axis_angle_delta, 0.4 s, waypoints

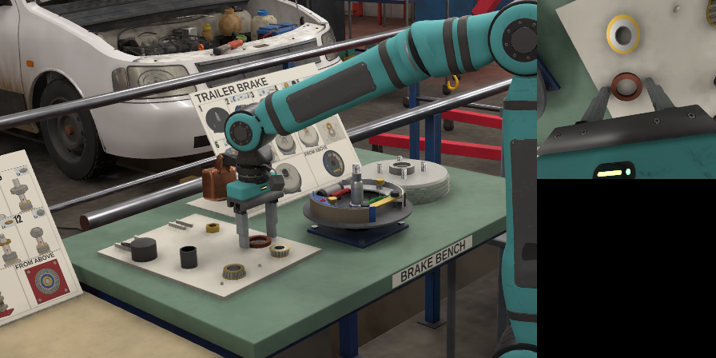R 599 52 823, 0 0 -100, 25 97 0, 65. Camera -313 1446 1466, 51 -81 -30, -85 -52 -5

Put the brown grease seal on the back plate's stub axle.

position: 0.0 0.0 0.2; gripper: 4.7
